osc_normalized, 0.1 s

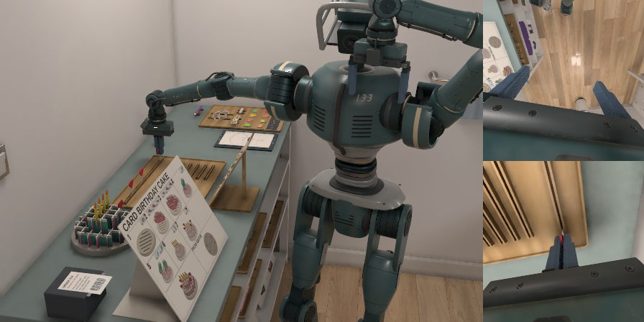R -23 -798 50, 0 0 -100, 33 -94 -1, 3. L 314 161 540, 0 0 -100, 0 100 0, 110. Base. Camera 1652 624 1001, -77 -48 -42, -53 85 -1

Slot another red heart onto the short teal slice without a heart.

[0.002, -0.001, -0.002, 0.000, 0.000, 0.000, 1.00, 0.000, 0.000, 0.000, 0.000, 0.000, 0.000, -1.00, 0.000, 0.000, 0.000]
